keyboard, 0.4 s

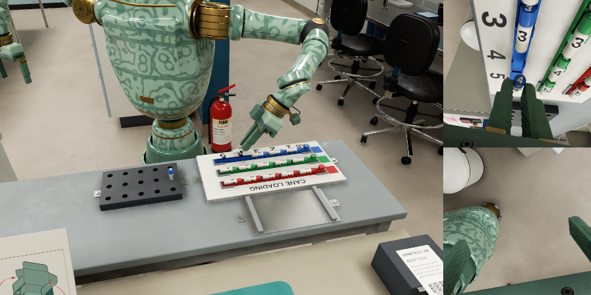R -734 492 1138, 0 100 0, -92 0 40, 110. L 67 543 789, -58 81 -12, 12 -7 -99, 11. Base. Camera 1457, 0 57 82, 100 0 0

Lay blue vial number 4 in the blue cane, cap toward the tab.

L> d6 f8 w2 i2 q4 j5 x11
